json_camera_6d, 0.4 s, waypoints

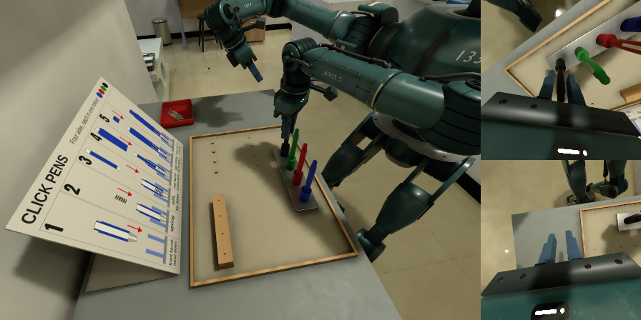R 56 -276 718, 53 48 69, 26 69 -68, 20. L 134 -80 622, 3 70 71, -56 60 -57, 24. Base. Camera 503, -3 -70 -72
{"right": {"position": [0.056, -0.276, 0.718], "rotation": [0.806, -0.538, -0.245, 0.255, 0.690, -0.677], "gripper": 0.020}, "left": {"position": [0.134, -0.080, 0.622], "rotation": [0.829, 0.379, -0.411, -0.558, 0.602, -0.572], "gripper": 0.024}, "base": [0.000, 0.000, 0.000]}

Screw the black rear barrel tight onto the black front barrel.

{"right": {"position": [0.056, -0.276, 0.718], "rotation": [0.806, -0.539, -0.245, 0.255, 0.690, -0.677], "gripper": 0.020}, "left": {"position": [0.134, -0.080, 0.622], "rotation": [0.596, 0.556, -0.579, -0.802, 0.444, -0.400], "gripper": 0.008}, "base": [0.000, 0.000, 0.000]}
